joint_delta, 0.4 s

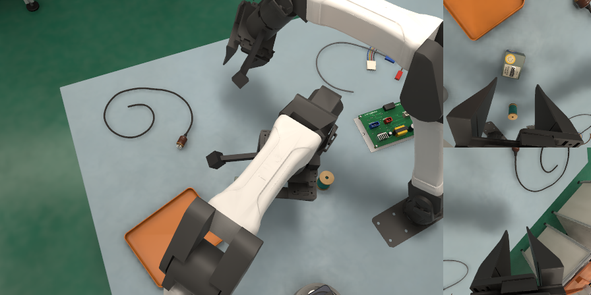R joints 18 27 75 55 84 62, 485 -98 925, 34 23 -91, 60 69 40, 36. L joints 64 31 75 74 92 -58, 268 -29 881, 4 1 -100, 84 -54 3, 75. Camera 52 183 1691, 34 -20 -92, -49 -87 1

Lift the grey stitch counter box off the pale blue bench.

L506508488504504487500
